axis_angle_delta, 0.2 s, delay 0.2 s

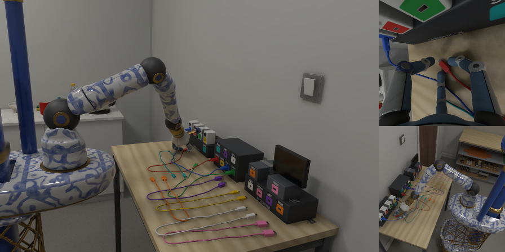R 627 296 19, 47 53 -71, -46 -54 -70, 31, tips 0 -24 147, 20 10 146, -20 10 146. Base. Camera 59 -1050 547, 38 88 -27, 92 -39 4

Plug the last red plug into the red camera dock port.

position: -0.2 -0.1 -0.4; rotation: -0.01 -0.01 1.00 1.6; gripper: 3.4; thumb: 0.0 0.1 0.0; index: 0.0 0.2 0.2; middle: 0.0 0.3 0.2
base: 0.0 0.0 0.0
